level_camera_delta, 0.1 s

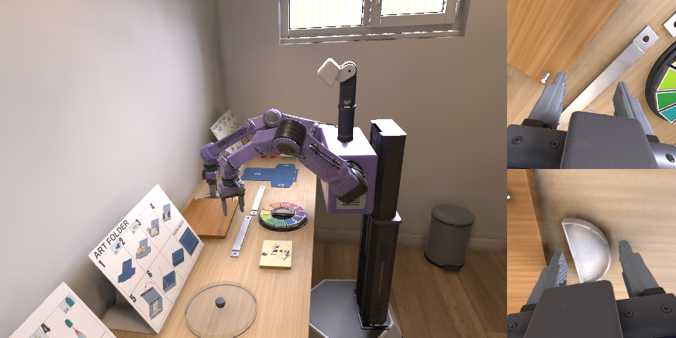R -238 789 1516, -1 100 0, -3 0 100, 64. L -121 724 1224, 0 100 1, 94 0 33, 60. Base. Camera 816, -2 41 91, 100 6 0

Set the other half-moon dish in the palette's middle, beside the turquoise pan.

R500500500500500500460 L500500500 B500500500
